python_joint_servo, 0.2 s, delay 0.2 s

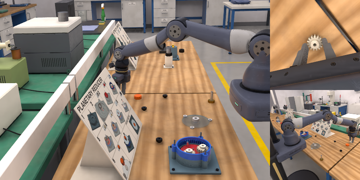R joints 28 88 21 1 66 0, 668 -325 27, 8 -3 -100, -48 -88 -1, 38. Torso joints 595. Base. Camera 526 1256 655, 4 -93 -36, -100 -3 -3
arm.servo_j([0.494, 1.543, 0.363, 0.009, 1.153, 0.003])
arm.gripper.move(0.038)
torso.move(0.595)
base.move(0.000, 0.000, 0.000)

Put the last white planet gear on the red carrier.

arm.servo_j([0.493, 1.544, 0.361, 0.009, 1.155, 0.004])
arm.gripper.move(0.010)
